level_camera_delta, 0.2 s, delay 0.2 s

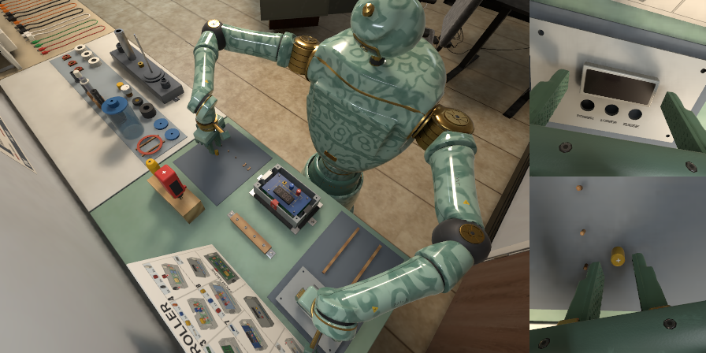R -183 712 545, 0 100 0, -49 0 -87, 31. L 132 712 9, 0 100 0, -72 0 69, 96. Base. Camera 1616, 0 86 51, 100 0 0

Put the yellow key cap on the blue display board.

R500517499 L500500500 B500500500
